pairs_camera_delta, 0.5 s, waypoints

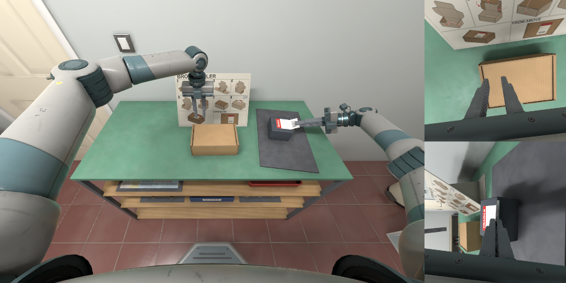R 458 -94 818, -80 4 60, 45 71 55, 2. L -59 -133 746, 0 61 79, 100 -1 1, 27. Base. Head 0 50. Camera 667, 0 -64 -77

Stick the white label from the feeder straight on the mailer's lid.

R: position x=+0 y=-1 z=+0 rotation rx=-0.8 ry=+0.6 rz=+0.1 grip=-2 | L: position x=+0 y=+1 z=+1 rotation rx=+0.0 ry=-0.1 rz=+0.0 | base forward=+0 left=+0 turn_left=+0.0
